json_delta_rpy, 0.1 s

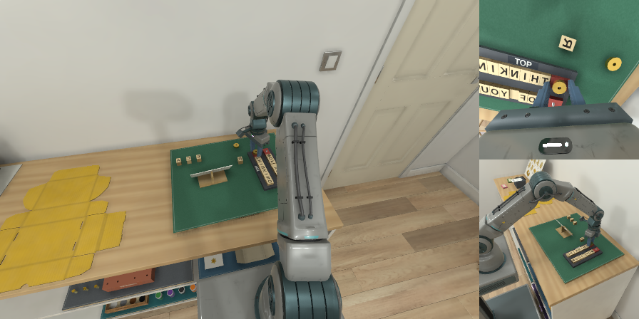R 657 -79 54, 0 -1 -100, 90 43 0, 36. Base. Camera 2 134 719, 68 -14 -72, -20 -98 0

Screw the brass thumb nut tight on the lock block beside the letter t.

{"arm": {"position": {"x": -0.5, "y": 0.2, "z": 0.2}, "rotation": {"roll": 0.0, "pitch": 0.0, "yaw": -1.7}, "grip": 0.21}}
